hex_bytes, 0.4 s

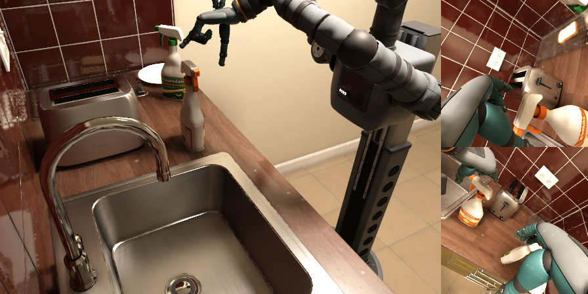R 50 298 1147, 0 100 0, -90 0 -43, 96, tips 15 -12 123, 21 106 124, 4 106 125, -13 107 122, -28 104 102. L -48 357 910, -37 90 -24, 90 29 -33, 71, tips 15 12 123, 16 -104 124, 6 -44 74, -10 -40 66, -21 -39 59. Camera 653, 0 59 81, 100 0 0

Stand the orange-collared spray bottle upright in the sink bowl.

7FC7FF80180080080000080080080080080080080080080080080080080080080079D7A27C26C69FF53642B800800800800800800800800800800800800800800800
